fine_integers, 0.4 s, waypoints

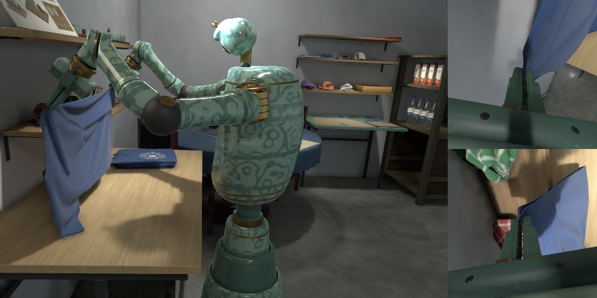R 607 -339 1250, 65 1 -76, -76 0 -65, 4. L 606 286 1250, 64 0 -77, -77 -1 -64, 4. Base. Camera 186 1241 1397, -6 -96 -26, -100 5 5
60732,-33934,124994,-18117,18024,-6630,400,60578,28553,125003,-18270,18122,-6688,355,0,0,0

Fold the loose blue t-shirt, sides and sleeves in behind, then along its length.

60077,-33982,119311,-18120,18016,-6645,0,59955,28639,119229,-18266,18099,-6692,0,17,-7,0
